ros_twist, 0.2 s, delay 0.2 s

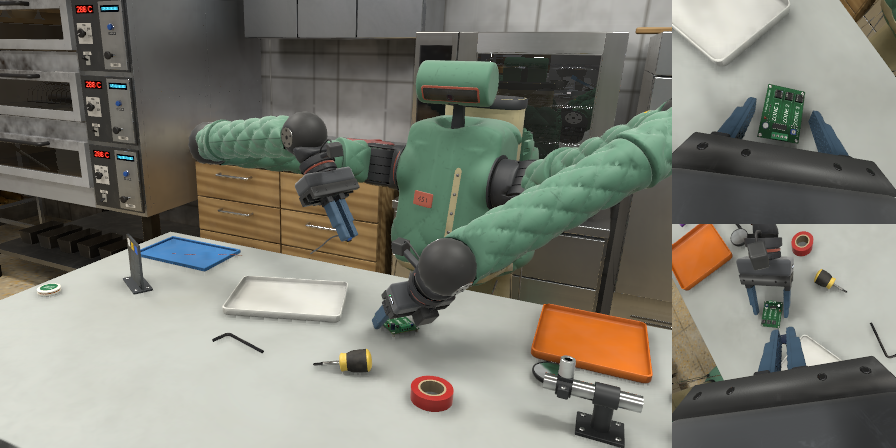R 741 111 167, 12 60 -79, 98 -20 -1, 9. L 722 217 19, -34 -58 -74, -87 50 0, 75. Camera 1515 666 490, -76 -57 -31, -60 80 1

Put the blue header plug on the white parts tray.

right_twist: {linear: {x: 0.040, y: -0.078, z: -0.183}, angular: {x: 0.00, y: 0.00, z: 0.55}}
right_gripper: {position: 0.000}
left_twist: {linear: {x: 0.052, y: 0.094, z: 0.120}, angular: {x: 0.00, y: 0.00, z: 0.00}}
left_gripper: {position: 0.075}
